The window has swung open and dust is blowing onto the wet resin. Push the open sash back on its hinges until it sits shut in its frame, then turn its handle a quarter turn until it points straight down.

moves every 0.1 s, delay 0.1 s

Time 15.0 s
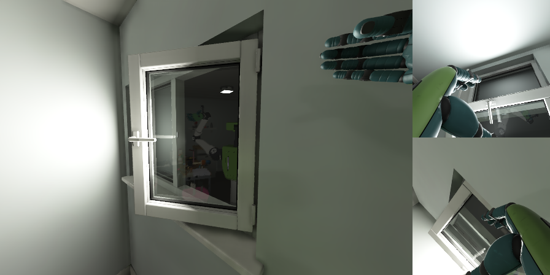C505 R547472299410489543544469584096t515488623i521606624m504606625r487607622l472604602e635534216 L414472273536486592588471461096t515512623i521394624m504394625r487393622l472396602e372535186

hold
L499502501500498500500
L499504503501495500500
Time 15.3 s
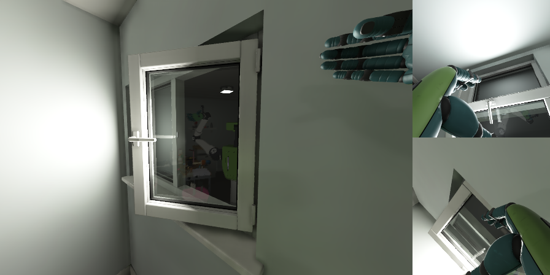C505 R547472299410489543544469584096t515488623i521606624m504606625r487607622l472604602e635534216 L414472273536486592588471461096t515512623i521394624m504394625r487393622l472396602e372535186

L497506505501491500500
L495508507501489500500
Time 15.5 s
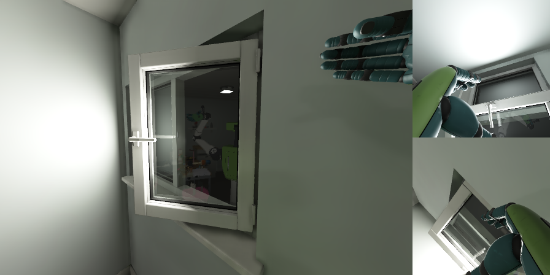C505 R547472299410489543544469584096t515488623i521606624m504606625r487607622l472604602e635534216 L413473274532485594589472465096t515512623i521394624m504394625r487393622l472396602e373534186

L490511509502486502500
L485515510502484504500
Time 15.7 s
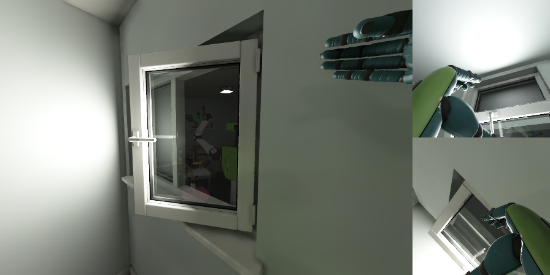C505 R547472299410489543544469584096t515488623i521606624m504606625r487607622l472604602e635534216 L411475275523484596592472474096t515512623i521394624m504394625r487393622l472396602e374533185

L480517510502484506500
L477519509502484508500
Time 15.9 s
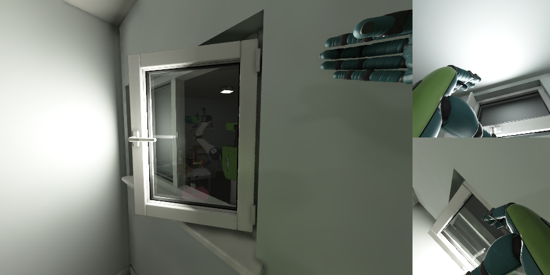C505 R547472299410489543544469584096t515488623i521606624m504606625r487607622l472604602e635534216 L407478278511483598596476485096t515512623i521394624m504394625r487393622l472396602e375532184

L474520508500485510500
L472521506498486512500
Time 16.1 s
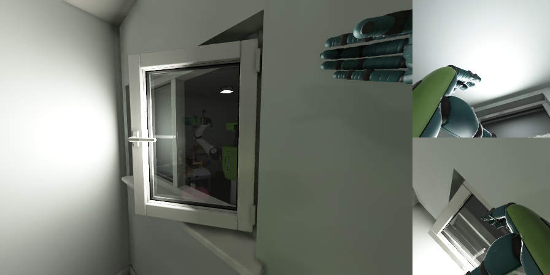C505 R547472299410489543544469584096t515488623i521606624m504606625r487607622l472604602e635534216 L401483280501482598599483496096t515512623i521394624m504394625r487393622l472396602e375533184

L470523503495487512500
L468526499492489511500
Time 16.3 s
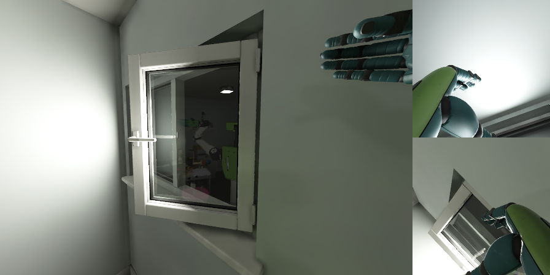C505 R547472299410489543544469584096t515488623i521606624m504606625r487607622l472604602e635534216 L396486281495484599599490504096t515512623i521394624m504394625r487393622l472396602e372536185

L471526497488494509500
L476525497485500507500
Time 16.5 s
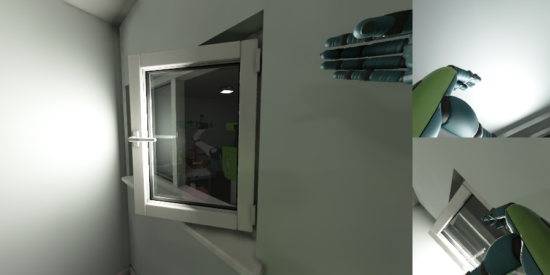C505 R547472299410489543544469584096t515488623i521606624m504606625r487607622l472604602e635534216 L387493280487490599599501513096t515512623i521394624m504394625r487393622l472396602e369542186

L486521499486506504500
L498516502488511501500
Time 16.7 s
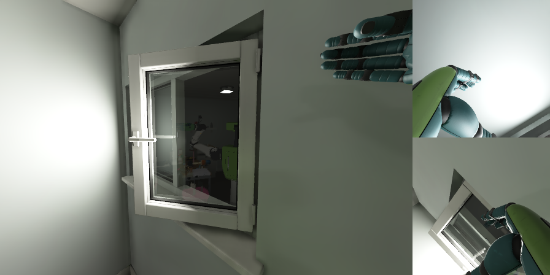C505 R547472299410489543544469584096t515488623i521606624m504606625r487607622l472604602e635534216 L383499280489501599599508511096t515512623i521394624m504394625r487393622l472396602e365551189

L509511507492515500500
L516507512495517500500
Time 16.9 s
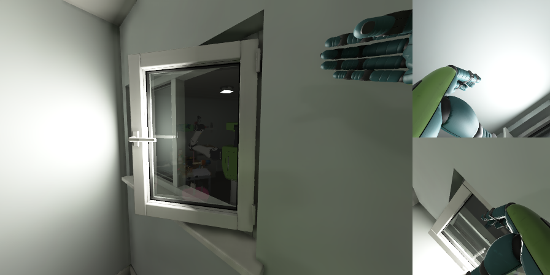C505 R547472299410489543544469584096t515488623i521606624m504606625r487607622l472604602e635534216 L384502280498509600600508501096t515512623i521394624m504394625r487393622l472396602e363558192

L521505519498518500500
L526505526501518499500
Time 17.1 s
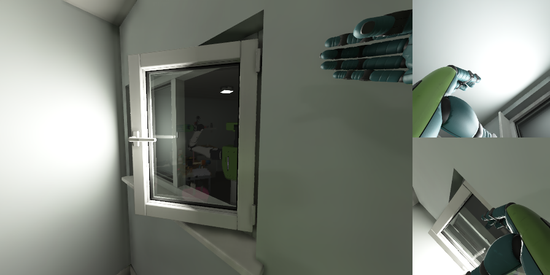C505 R547472299410489543544469584096t515488623i521606624m504606625r487607622l472604602e635534216 L387503283508511599599508491096t515512623i521394624m504394625r487393622l472396602e362561194

L530506532503518498500
L532507537503517498500
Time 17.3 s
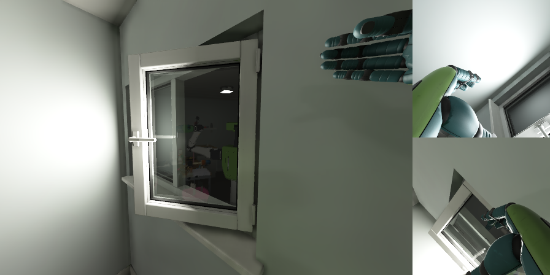C505 R547472299410489543544469584096t515488623i521606624m504606625r487607622l472604602e635534216 L395505290525510596596508474096t515512623i521394624m504394625r487393622l472396602e360563198

L532508540503516498500
L532510542504515498500
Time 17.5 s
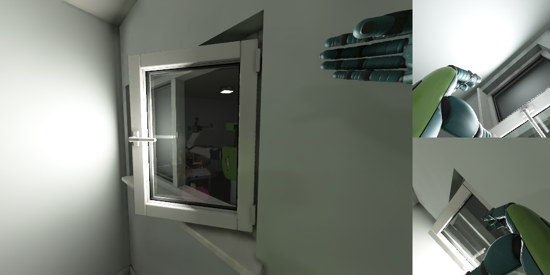C505 R547472299410489543544469584096t515488623i521606624m504606625r487607622l472604602e635534216 L402506298537508592592507462096t515512623i521394624m504394625r487393622l472396602e359563205

L531511541505514497500
L531511541505513497500
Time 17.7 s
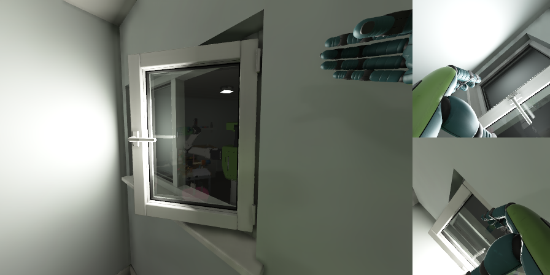C505 R547472299410489543544469584096t515488623i521606624m504606625r487607622l472604602e635534216 L410508307548504588588507452096t515512623i521394624m504394625r487393622l472396602e357565213

L531511542505512497500
L531510543504511496500e505516553
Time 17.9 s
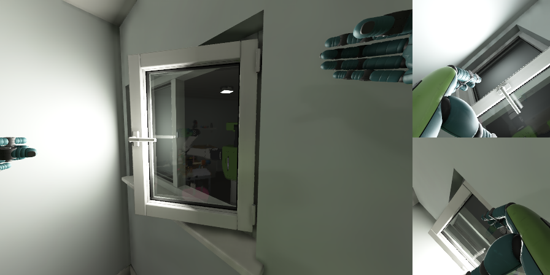C505 R547472299410489543544469584096t515488623i521606624m504606625r487607622l472604602e635534216 L417511316556500583583507444096t515512623i521394624m504394625r487393622l472396602e357567223

L530508542504509496500e509516555
L530506543504508496500e514517556
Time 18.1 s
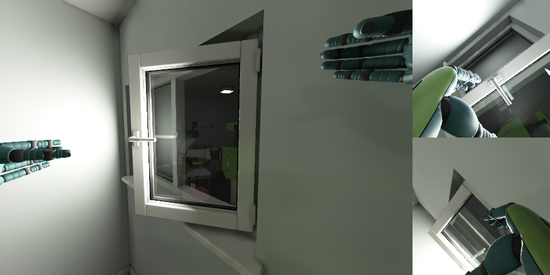C505 R547472299410489543544469584096t515488623i521606624m504606625r487607622l472604602e635534216 L424513325563495578578506438096t515512623i521394624m504394625r487393622l472396602e358571235

L528503542503506496500
L526501540502504497500
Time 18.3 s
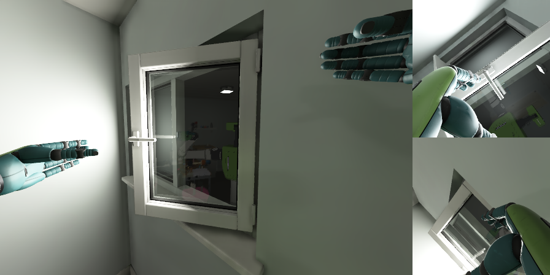C505 R547472299410489543544469584096t515488623i521606624m504606625r487607622l472604602e635534216 L429513332566492575575506434096t515512623i521394624m504394625r487393622l472396602e361574247

L524498537
L522497535500501500500
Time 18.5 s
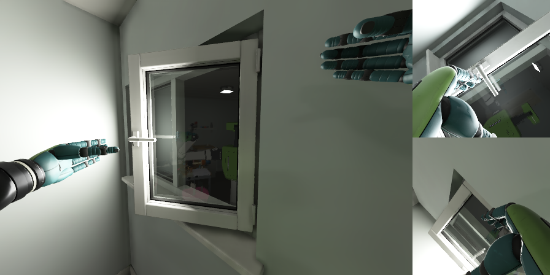C505 R547472299410489543544469584096t515488623i521606624m504606625r487607622l472604602e635534216 L435513341568490572573505432096t515512623i521394624m504394625r487393622l472396602e365577259

L520496533
L518495531499499501500
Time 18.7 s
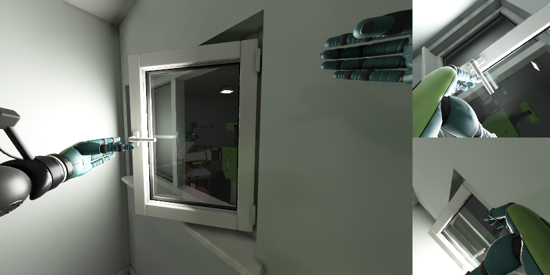C505 R547472299410489543544469584096t515488623i521606624m504606625r487607622l472604602e635534216 L441513351569490572572505431096t515512623i521394624m504394625r487393622l472396602e370578268

L516495528498498502500
L515494527497498502500
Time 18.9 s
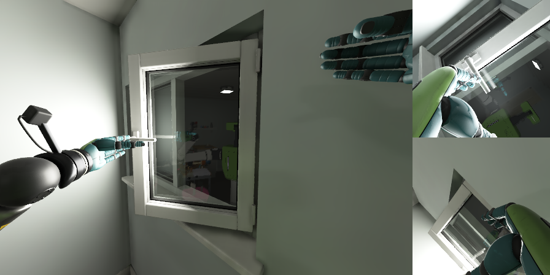C505 R547472299410489543544469584096t515488623i521606624m504606625r487607622l472604602e635534216 L445512357569491572573505432096t515512623i521394624m504394625r487393622l472396602e375577275

L512495525496498502500
L510496524496498502500
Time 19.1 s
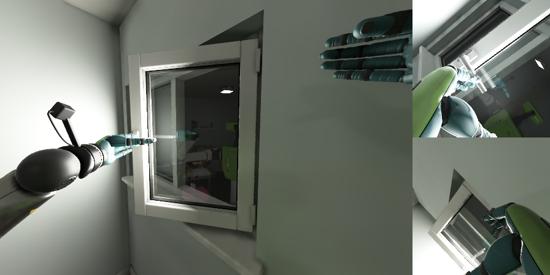C505 R547472299410489543544469584096t515488623i521606624m504606625r487607622l472604602e635534216 L447511362568493573573505432096t515512623i521394624m504394625r487393622l472396602e380575281

L507498523496497501500
L503500523496498501500
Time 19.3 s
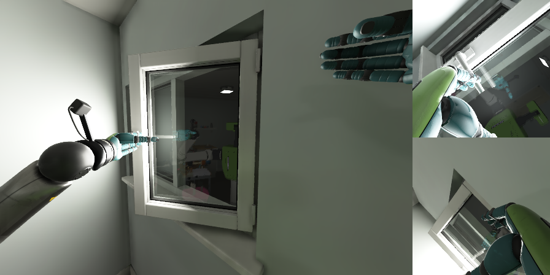C505 R547472299410489543544469584096t515488623i521606624m504606625r487607622l472604602e635534216 L449510367567496574574504433096t515512623i521394624m504394625r487393622l472396602e383573284

L501501522497500501500
L499500522499503500500
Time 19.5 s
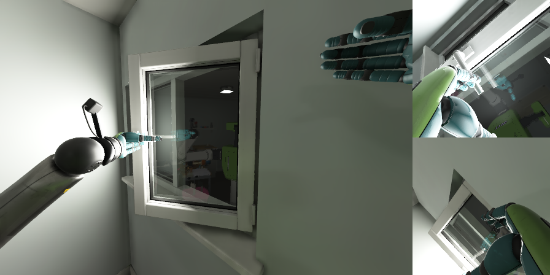C505 R547472299410489543544469584096t515488623i521606624m504606625r487607622l472604602e634534216 L450510372566499575575503434096t515512623i521394624m504394625r487393622l472396602e386571287

L500500523500504500500
L501501525
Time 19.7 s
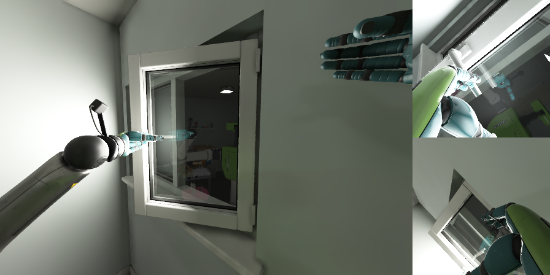C505 R547472299410489543544469584096t515488623i521606624m504606625r487607622l472604602e635534216 L450510377567500574574502433096t515512623i521394624m504394625r487393622l472396602e388570289

L505502530500500501500
L507503535501500501500m499497500
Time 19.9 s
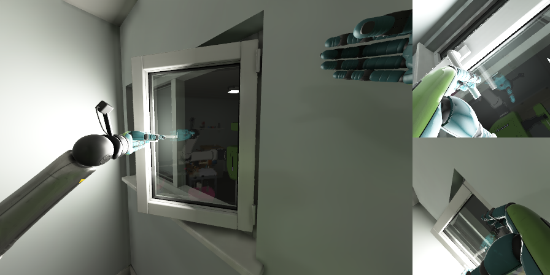C505 R547472299410489543544469584096t515488623i521606624m504606625r487607622l472604602e635534216 L450510384568500573573503432096t515512623i521394624m505396625r487393622l472396602e389570290

L509503538
L510502539501500501500m498497500
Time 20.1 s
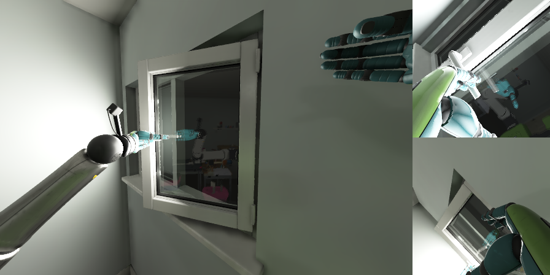C505 R547472299410489543544469584096t515488623i521606624m504606625r487607622l472604602e635534216 L452510391569500573573504431096t515512623i521394624m505395625r487393622l472396602e393569293

L512502540
L513502540
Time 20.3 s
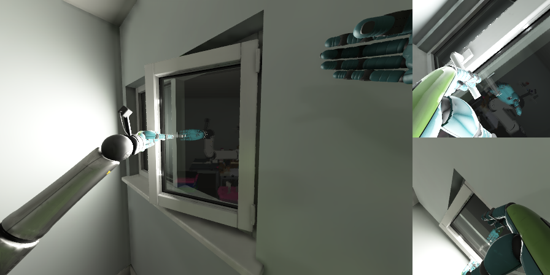C505 R547472299410489543544469584096t515488623i521606624m504606625r487607622l472604602e635534216 L454510400569500573573506431096t515512623i521394624m505394626r487393622l472396602e398568296

L514503538501499501500m498497500
L516502537m497498499
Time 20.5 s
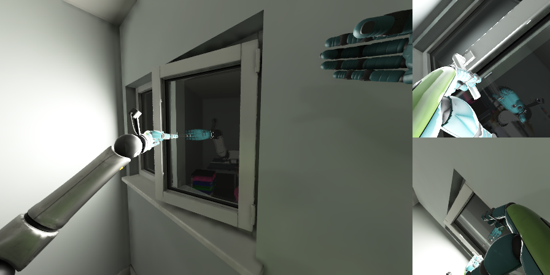C505 R547472299410489543544469584096t515488623i521606624m504606625r487607622l472604602e635534216 L457510408569500573573506432096t515512623i521394624m505394626r487393622l472396602e404566300

L516502534
L516502530500500500500
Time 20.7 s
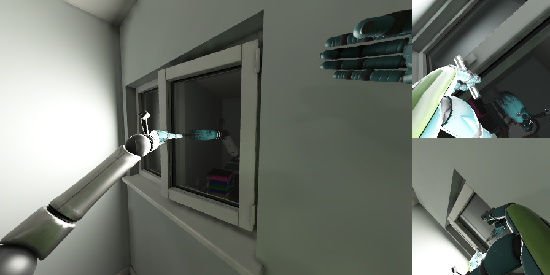C505 R547472299410489543544469584096t515488623i521606624m504606625r487607622l472604602e635534216 L461510416568500573573507432096t515512623i521394624m504393625r487393622l472396602e411564303

L514502525501500501500
L513500521m500501500e523483504
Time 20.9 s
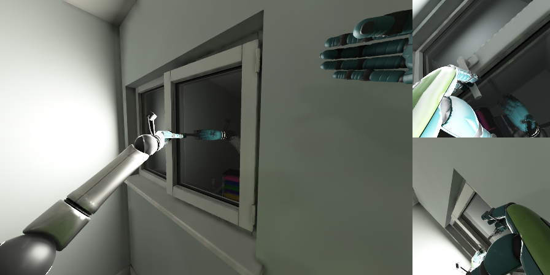C505 R547472299410489543544469584096t515488623i521606624m504606625r487607622l472604602e635534216 L464511422569500573573508432096t515512623i521394624m502392625r487393622l472396602e418561305

L510500516m501501501e519482502
L508499513m502502501e517485501
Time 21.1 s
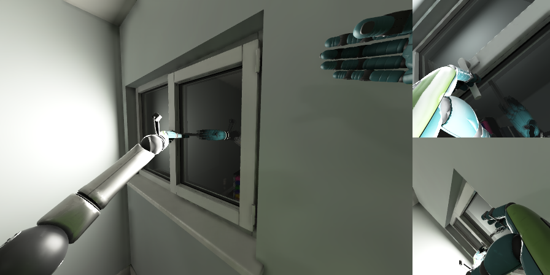C505 R547472299410489543544469584096t515488623i521606624m504606625r487607622l472604602e635534216 L467511426569500573573509432096t515512623i521394624m502392625r487393622l472396602e423557306

L507500511e516488501
L507500510500501500500e516489501
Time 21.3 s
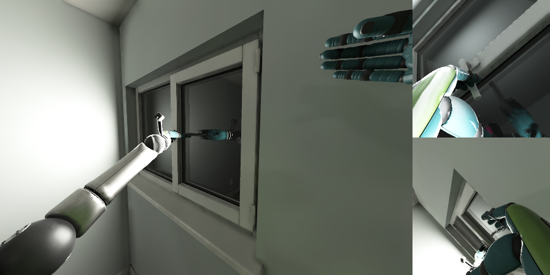C505 R547472299410489543544469584096t515488623i521606624m504606625r487607622l472604602e635534216 L468511429568500573573509432096t515512623i521394624m504393625r487393622l472396602e427554306

L506500508e515491500
L505501508500502500500
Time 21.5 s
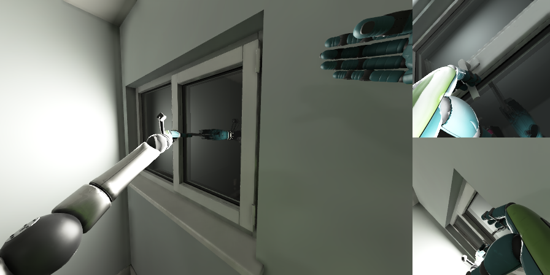C505 R547472299410489543544469584096t515488623i521606624m504606625r487607622l472604602e635534216 L469511431569500573572509431096t515512623i521394624m505393625r487393622l472396602e431551307

L505502506m498501500
hold
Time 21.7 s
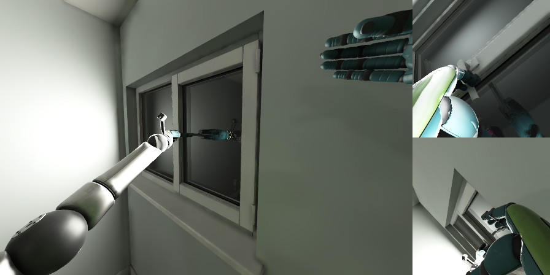C505 R547472299410489543544469584096t515488623i521606624m504606625r487607622l472604602e635534216 L469510432569500573572509432096t515512623i521394624m506394626r486393621l472396602e433550307

Lm497500500
L506503502m497499500r503501501
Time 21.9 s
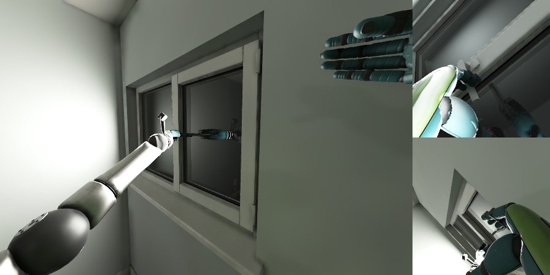C505 R547472299410489543544469584096t515488623i521606624m504606625r487607622l472604602e635534216 L469510433568500573573509432096t515512623i521394624m506394625r485392621l472396602e434549307

Lm496499500
L504502499501503501500r504503501
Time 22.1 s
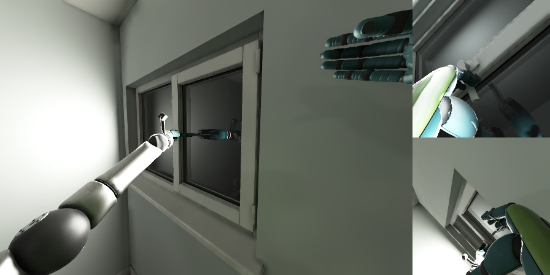C505 R547472299410489543544469584096t515488623i521606624m504606625r487607622l472604602e635534216 L469510433568500573573509432096t515512623i521394624m506394625r485391621l472396602e435549307

L502500496503504503500m495500500r505504501
L501492493506504505500
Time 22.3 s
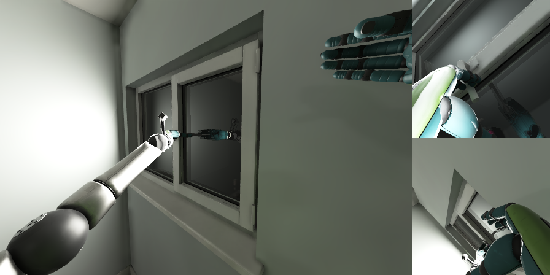C505 R547472299410489543544469584096t515488623i521606624m504606625r487607622l472604602e635534216 L469511432568501573573510432096t515512623i521394624m506393625r485390621l472396602e434549307

L503481491509503508500r506506502
L510478496511503510500m501500500
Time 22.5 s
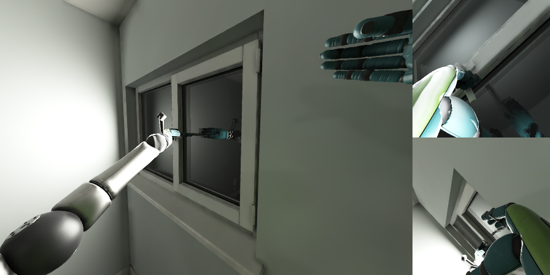C505 R547472299410489543544469584096t515488623i521606624m504606625r487607622l472604602e635534216 L469508430570500572571517431096t515512623i521394624m502394625r489393622l472396602e431550306

L518483504511502511500m502500500r499500500
L522492508509501509500r498498499
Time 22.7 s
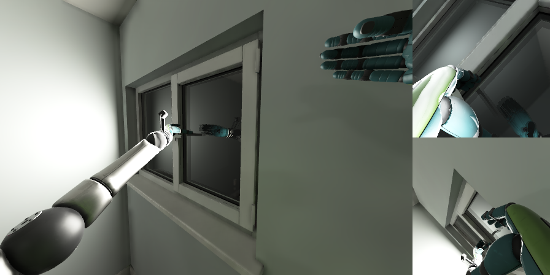C505 R547472299410489543544469584096t515488623i521606624m504606625r487607622l472604602e635534216 L472503430571500570567529432096t515512623i521394624m503394625r490396622l472396602e432548306

L521503507507501507500
L512512507505500504500
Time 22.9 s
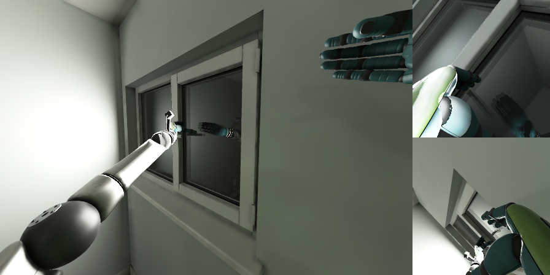C505 R547472299410489543544469584096t515488623i521606624m504606625r487607622l472604602e634534216 L477502432572500570565537433096t515512623i521394624m504394625r488394622l472396602e440545306

L504518507
L501521507499500500500
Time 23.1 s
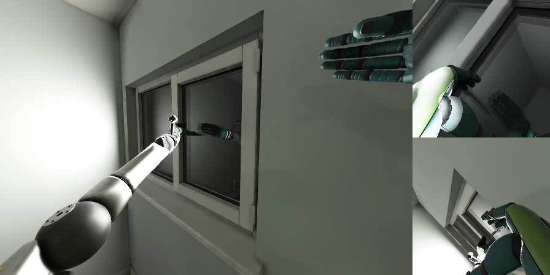C505 R547472299410489543544469584096t515488623i521606624m504606625r487607622l472604602e635534216 L479505433572500570564541435096t515512623i521394624m504394625r488393621l472396602e445545306

L502523506498500499500
L500529509496500496500
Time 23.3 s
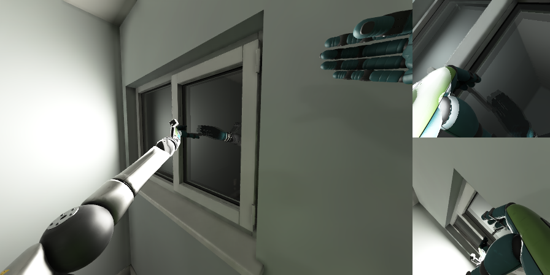C505 R547472299410489543544469584096t515488623i521606624m504606625r487607622l472604602e635534216 L479508434572500570563542435096t515512623i521394624m504394625r488393621l476394601e446547307

L496537513493500493500l496503502
L491544515490500491500l493505504
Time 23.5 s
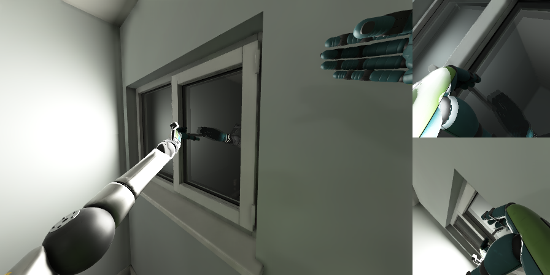C505 R547472299410489543544469584096t515488623i521606624m504606625r487607622l472604602e635534217 L480510435572500570563542435096t515512623i521394624m504394625r490392621l479391599e446549308

L488548516489500489500r498501501l490505504
L484550515489500489500r499500500l488504503
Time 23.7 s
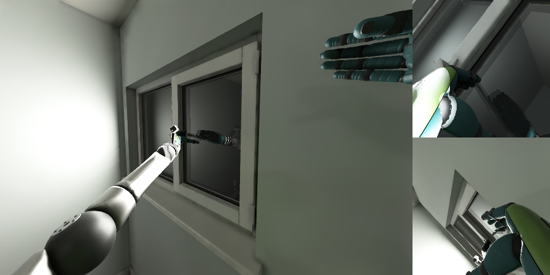C504 R547472299410489543544469584096t515488623i521606624m504606625r487607622l472604602e634534217 L478516437571501570565537434096t515512623i521394624m504394625r492394621l481395601e446551309

L480548511490500489500r499499500l486503503e470530504
L476544509490500489500l484502502e473525502
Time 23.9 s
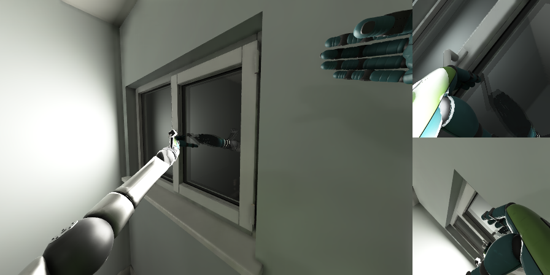C505 R547472299410489543544469584096t515488623i521606624m504606625r487607622l472604602e634534217 L476522438571501571567532433096t515512623i521394624m505394625r493396622l481397602e444555309

L471541512490499489500l482500501
L471536515491498490500l479494499
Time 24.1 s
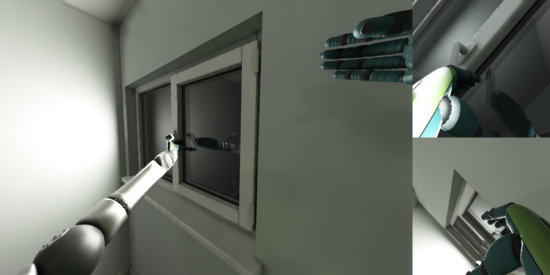C505 R547472299410489543544469584096t515488623i521606624m504606625r487607622l472604602e634534217 L474527438571500570567527431096t515512623i521394624m505393625r492394622l484405605e439559309

L470531515491497492500l478490497
L469524513492497493500r497497499l478489496
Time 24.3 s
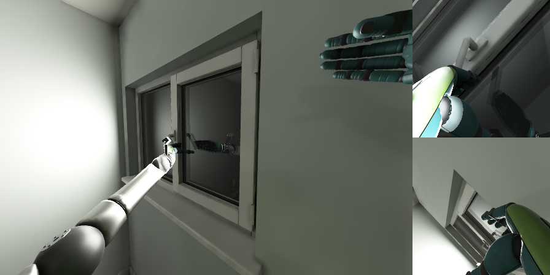C505 R547472299410489543544469584096t515488623i521606624m504606625r487607622l472604602e634534217 L471531440571500570568523431096t515512623i521394624m505394625r493396622l481406606e439560309

L468518510494497494500r495495499l481487493
L469514507495497495500r493491498l488484491
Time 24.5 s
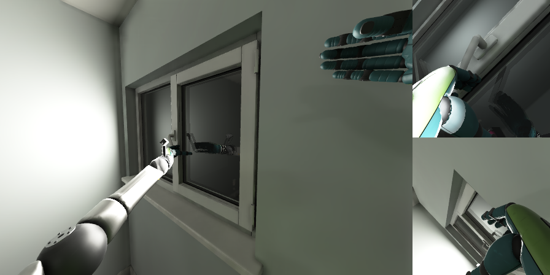C505 R547472299410489543544469584096t515488623i521606624m504606625r487607622l472604602e634534217 L468533441571500571569519430096t515512623i521394624m506396626r495402623l465405607e440558309

L470513506m497495499r491487497l498490493
L472514507m497491498r490482496l507498499
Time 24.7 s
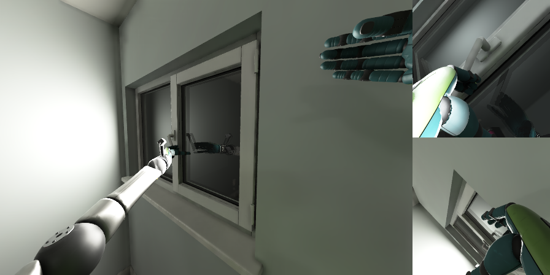C505 R547472299410489543544469584096t515488623i521606624m504606625r487607622l472604602e634534217 L465533441571499571570517430096t515512623i521394624m507402627r495408625l460395601e439558309

Lm497487498r489480495l510502501
Lm496485497r489479495l508502501
